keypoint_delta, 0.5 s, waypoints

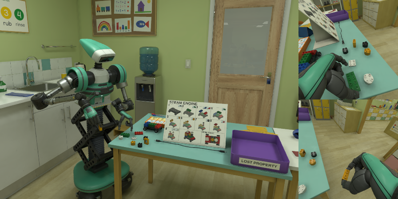R -319 502 1396, 38 91 17, 40 0 -92, 15, tips 15 26 124, 16 67 125, 6 45 62, -10 43 56, -22 42 51. L -171 597 1572, -11 90 -42, -97 0 26, 54, tips 15 1 124, 15 -94 125, 6 -44 74, -10 -40 66, -21 -39 60. Base. Camera 655, 0 23 97, 100 -1 0

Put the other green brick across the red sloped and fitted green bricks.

R500500500506500487494499514t502519495i503480494m500499501r500500500l500500500 L500539500494500503502500500t500500500m500500500l500500500 B500500500
